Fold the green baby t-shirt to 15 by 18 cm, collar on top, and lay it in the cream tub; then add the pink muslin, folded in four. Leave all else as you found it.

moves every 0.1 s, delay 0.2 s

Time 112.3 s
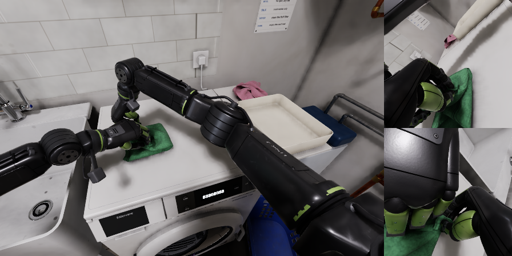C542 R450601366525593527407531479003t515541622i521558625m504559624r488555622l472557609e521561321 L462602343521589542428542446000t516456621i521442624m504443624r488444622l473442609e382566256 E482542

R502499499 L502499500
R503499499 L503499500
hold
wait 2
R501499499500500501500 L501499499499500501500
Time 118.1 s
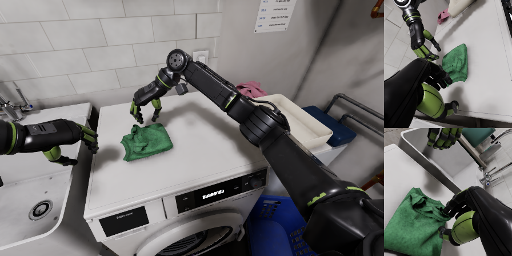C542 R464591363484599502406486470027t515527624i521568625m504569625r488568622l472570609e547568327 L432585317498598522430514430035t515478624i521428625m504429625r488428622l473426609e371551230 E482542

R508510494494496506500t500503500m500499500
R507510495495496505500i500498500m500497500r500497500l501497500
R505510497496496504500t500502500m500499500
R503509497497497503500t499500500m500498500
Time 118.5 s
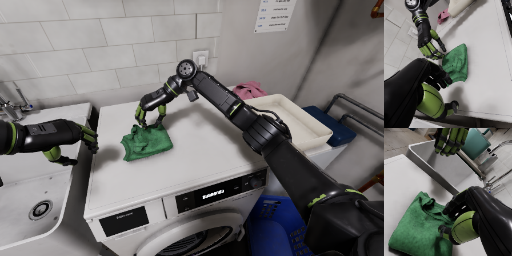C542 R467595361475597493410474465021t515530624i521565625m504566625r488565622l472568609e550574326 L432585317498598522430514430035t515478624i521428625m504429625r488428622l473426609e371551230 E482542

R502511498498499503500t500503499i500498500
R502512499t500499500i500501500m500501500
R502513500499500501500t500504499i500498499m500499499
R501513500499500501500t501509498i500496499m500497499r500495500l500495500
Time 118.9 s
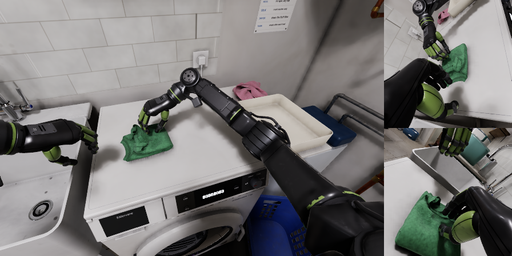C542 R467600360470595488413468463017t515532624i521563625m504564625r488564622l473566609e550578325 L432585317498598522430514430035t515478624i521428625m504429625r488428622l473426609e371551230 E482542

R501513499500500501500t501512497i500494499m500496499
R501513499500500501500
R502510499t499491502i500504501m500502501r500504500l500504500
R501507499500500501500t499488503
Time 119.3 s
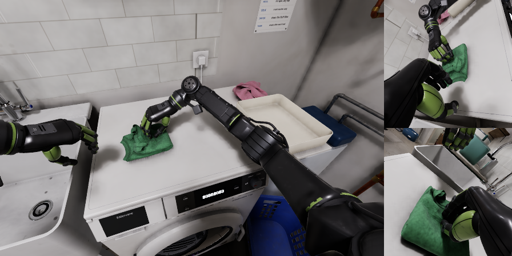C542 R468607360469594487413467463004t516541621i521559624m504561624r488560622l473561609e550581323 L432585317498598522430514430035t515478624i521428625m504429625r488428622l473426609e371551230 E482542

R501504499
Rt499493502
R502501500t499492502
Rt500491502
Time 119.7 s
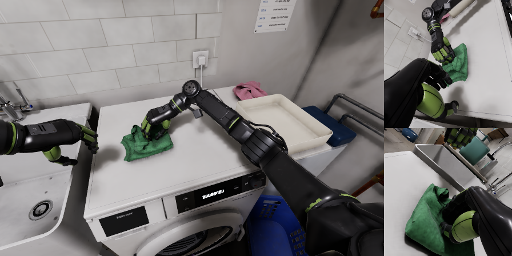C542 R467609360468594487414465463013t515536623i521563625m504563625r488564622l473566609e550583323 L432585317498598522430514430035t515478624i521428625m504429625r488428622l473426609e371551231 E482542

Rt500490502
R501501499500500499500t500487502i500503500m500503500r500503500l500503500
R500501499500500498500t499486502
R499502498501500498500t499483502i500505500m500505500r500505500l500505500
R499502498501500498500t499483501
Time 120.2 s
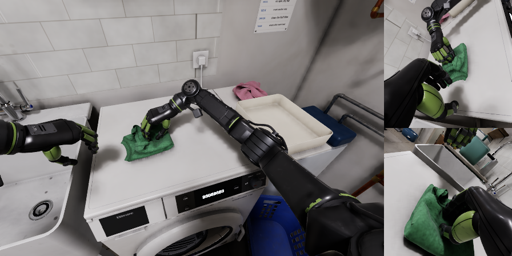C542 R467609360469594487413466463018t515532624i521565625m504565625r488565622l473567609e550583323 L431585318498598522430514430035t515478624i521428625m504429625r488428622l473426609e371551231 E482542

R499502498501500497500t500481501i500505500m500505500r500505500l500505500
R499503499501500497500t500482501
R499503498501500497500t500482500i500506500m500505500r500506500l500505500
R499504498501500497500t500483500r500504500
